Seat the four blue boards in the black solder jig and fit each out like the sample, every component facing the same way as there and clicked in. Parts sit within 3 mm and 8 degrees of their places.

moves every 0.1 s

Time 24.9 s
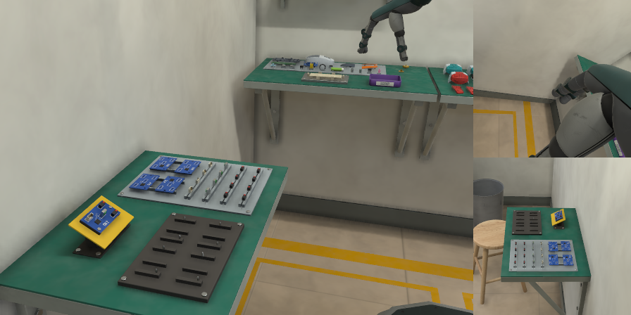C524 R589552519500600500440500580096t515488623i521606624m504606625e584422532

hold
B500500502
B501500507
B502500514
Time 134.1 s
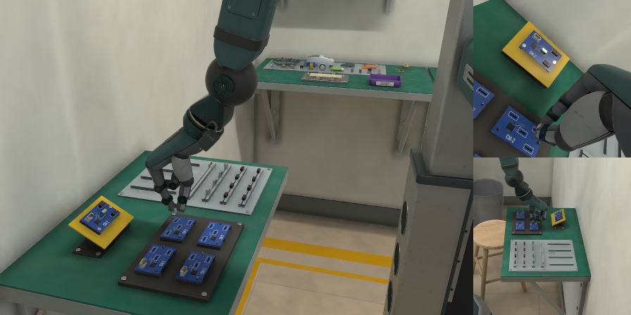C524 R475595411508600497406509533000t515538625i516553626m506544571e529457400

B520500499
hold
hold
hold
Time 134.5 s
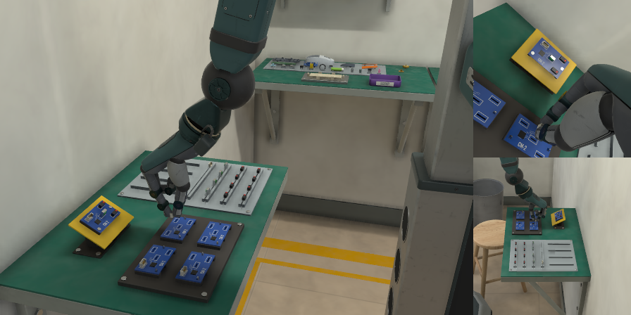C524 R475595409508600496406509533000t515538625i516553626m506544571e527457395

hold
R500500499
hold
Rt501503499
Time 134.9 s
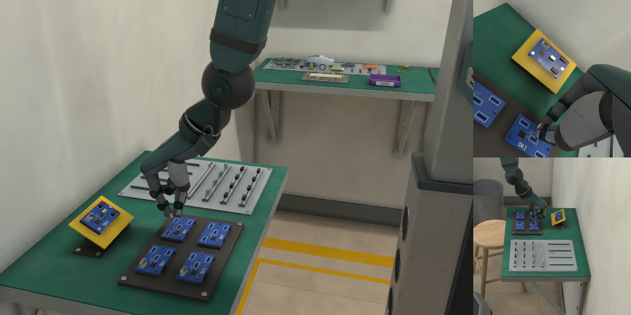C524 R475595409508600496406509533000t515538625i516553626m506544571e527457395

hold
hold
R496505494498501500500
R493510488497502501500
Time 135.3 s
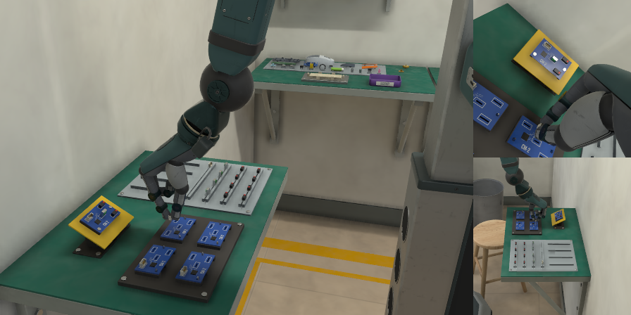C524 R474596407508600495406509534000t515538624i516553626m506544571e527458394

R494511490
R497508496
R500504500
R500502500
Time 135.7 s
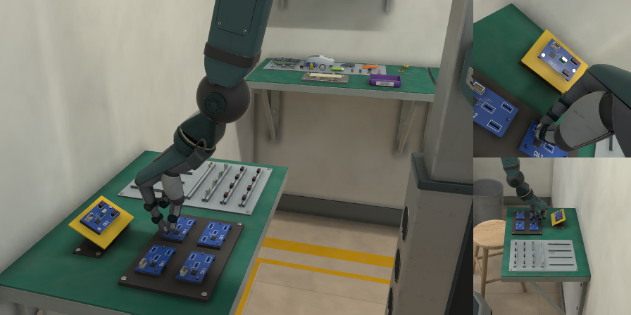C524 R473599405507600494407509535000t515538624i516553626m506544571e525461394

hold
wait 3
R500501501
R500502501
hold
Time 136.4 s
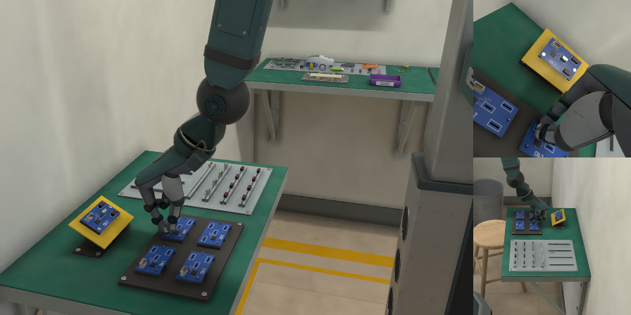C524 R473600405507600494407509535000t515538624i516553626m506544571e525462394

R501501500
R501501500
R500501500
hold
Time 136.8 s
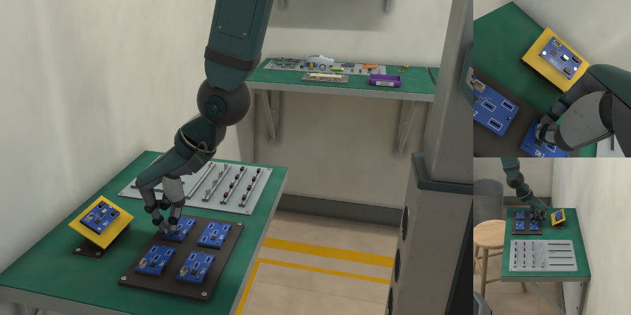C524 R473600405507600494407509535000t515538624i516553626m506544571e525462394

hold
hold
Rt500502500i500499500
Rt499500500i500499500
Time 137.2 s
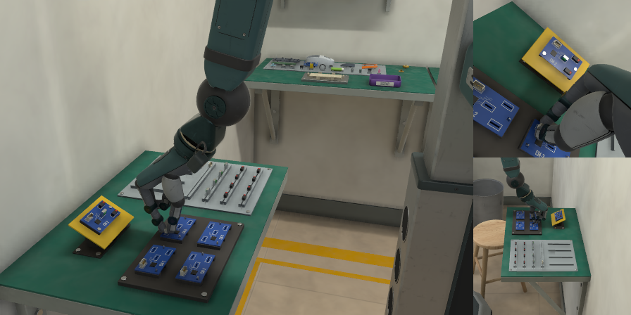C524 R473600405507600494407509535000t515538624i516553626m506544571e525462394

Rt500498500i500502500
Rt500496500i499504500
Rt501490500i499512499m500500501
Rt500491500i499510500m500500502
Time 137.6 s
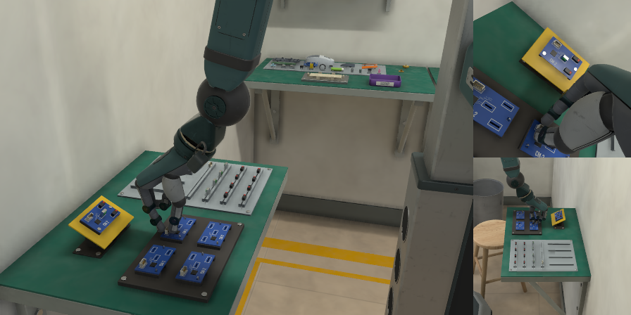C524 R473600405507600494407509535002t515533625i516558626m506544571e525462394

Rt500496500i499506500m500500502
Rm500500502
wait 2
Rm500500501
R501500499
hold
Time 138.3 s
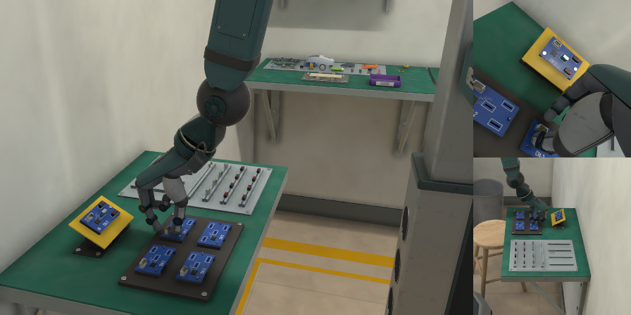C524 R473600405507600494407509535010t515529625i515564626m507544574e525462394

R502498499
R502496500
R501495500
R501494500502498502500
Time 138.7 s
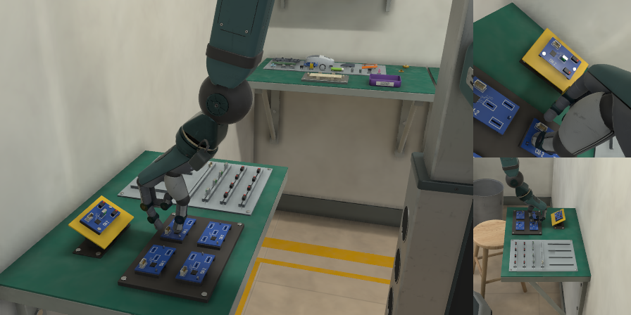C524 R473599405507600494407509535010t515529625i515564626m507544574e525461394

R503494498505495506500
R507496497506494506500
R511498496
R511500496501499501500
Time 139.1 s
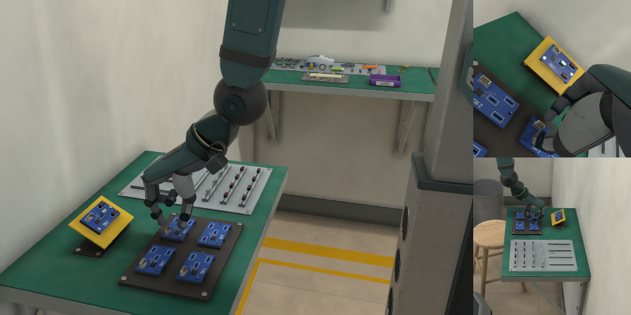C524 R476597404501600500404501529010t515529625i515564626m507544574e526459393

hold
hold
hold
R500503500
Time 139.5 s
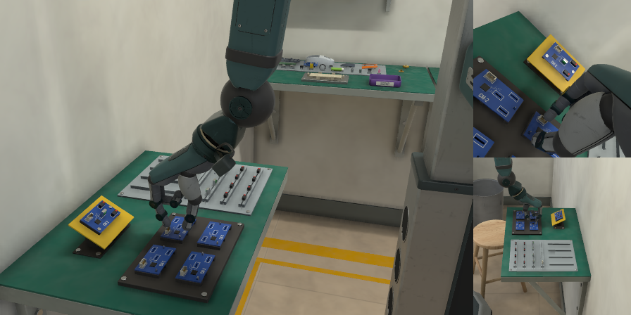C524 R477597404500600500404500529010t515529625i515564626m507544574e526459393

R500506500
R500507500
R501507500
R502508500
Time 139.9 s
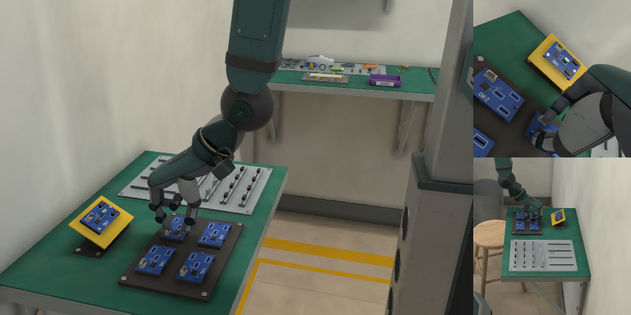C524 R477599404499600501404499529009t515529625i515563625m507544574e525461393

R502509500i500501500
R502510499
Ri500502500
R503509498
Ri500503501
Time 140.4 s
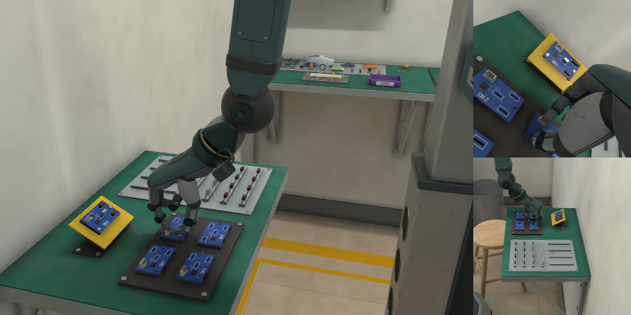C524 R477599404498600501404498529009t515529625i515562624m507544574e525461393

hold
Ri500503502
R502507498
R502503499i500504502
R501498499
R501493499i499504501
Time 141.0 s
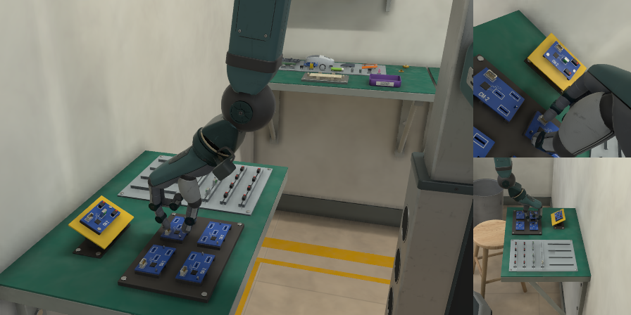C524 R477598404500600500404499529010t515529625i516564626m507544574e525460393

R500488500
R500485500i500499500
R498486503i500497499
R493496516500502500500
